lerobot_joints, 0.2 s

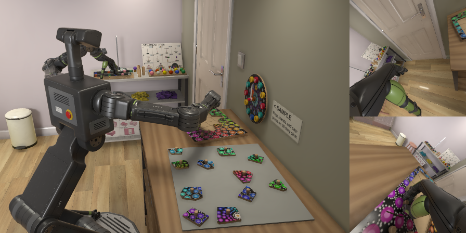R joints 76 65 -78 83 116 -70 -62, 491 -325 37, -1 0 -100, 29 96 0, 6, tips 15 36 124, 24 57 125, 6 57 125, -10 42 61, -21 40 55. L joints 88 67 -53 125 79 -99 53, 413 269 234, 0 0 -100, -100 0 0, 96, tips 15 12 123, 21 -106 124, 4 -106 125, -13 -107 122, -28 -104 102. Torso joints 366. Base. Camera -718 -1185 748, 70 59 -40, 64 -77 0
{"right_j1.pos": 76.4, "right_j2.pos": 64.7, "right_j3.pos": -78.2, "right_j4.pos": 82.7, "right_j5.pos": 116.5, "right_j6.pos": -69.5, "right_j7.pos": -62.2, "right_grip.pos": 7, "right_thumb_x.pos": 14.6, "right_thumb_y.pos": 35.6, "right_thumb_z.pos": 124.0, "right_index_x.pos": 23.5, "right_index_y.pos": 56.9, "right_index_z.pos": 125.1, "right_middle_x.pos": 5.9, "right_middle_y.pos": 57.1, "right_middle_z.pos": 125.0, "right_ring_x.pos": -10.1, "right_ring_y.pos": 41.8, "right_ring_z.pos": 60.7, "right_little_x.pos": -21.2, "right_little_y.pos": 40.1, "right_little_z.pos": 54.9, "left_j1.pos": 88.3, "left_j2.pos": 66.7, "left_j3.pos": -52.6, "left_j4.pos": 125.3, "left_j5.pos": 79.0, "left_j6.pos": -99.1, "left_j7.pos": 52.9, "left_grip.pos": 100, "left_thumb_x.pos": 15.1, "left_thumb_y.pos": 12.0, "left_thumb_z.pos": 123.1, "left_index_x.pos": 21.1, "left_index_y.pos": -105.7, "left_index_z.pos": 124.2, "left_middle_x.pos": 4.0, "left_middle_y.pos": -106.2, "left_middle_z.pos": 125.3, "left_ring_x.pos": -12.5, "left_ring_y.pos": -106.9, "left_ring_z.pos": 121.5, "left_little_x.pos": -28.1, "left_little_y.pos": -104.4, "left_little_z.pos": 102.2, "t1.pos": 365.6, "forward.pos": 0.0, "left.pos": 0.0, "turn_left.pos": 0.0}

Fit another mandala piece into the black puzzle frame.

{"right_j1.pos": 76.2, "right_j2.pos": 65.0, "right_j3.pos": -78.1, "right_j4.pos": 82.9, "right_j5.pos": 116.6, "right_j6.pos": -69.5, "right_j7.pos": -62.4, "right_grip.pos": 0, "right_thumb_x.pos": 14.2, "right_thumb_y.pos": 38.9, "right_thumb_z.pos": 122.9, "right_index_x.pos": 23.2, "right_index_y.pos": 55.5, "right_index_z.pos": 124.6, "right_middle_x.pos": 5.6, "right_middle_y.pos": 54.2, "right_middle_z.pos": 123.6, "right_ring_x.pos": -10.3, "right_ring_y.pos": 41.1, "right_ring_z.pos": 60.1, "right_little_x.pos": -21.1, "right_little_y.pos": 40.1, "right_little_z.pos": 54.7, "left_j1.pos": 88.3, "left_j2.pos": 66.7, "left_j3.pos": -52.6, "left_j4.pos": 125.3, "left_j5.pos": 78.9, "left_j6.pos": -99.1, "left_j7.pos": 52.9, "left_grip.pos": 100, "left_thumb_x.pos": 15.1, "left_thumb_y.pos": 12.0, "left_thumb_z.pos": 123.1, "left_index_x.pos": 21.1, "left_index_y.pos": -105.7, "left_index_z.pos": 124.2, "left_middle_x.pos": 4.0, "left_middle_y.pos": -106.2, "left_middle_z.pos": 125.3, "left_ring_x.pos": -12.5, "left_ring_y.pos": -106.9, "left_ring_z.pos": 121.5, "left_little_x.pos": -28.1, "left_little_y.pos": -104.4, "left_little_z.pos": 102.2, "t1.pos": 365.6, "forward.pos": 0.0, "left.pos": -0.1, "turn_left.pos": 0.0}
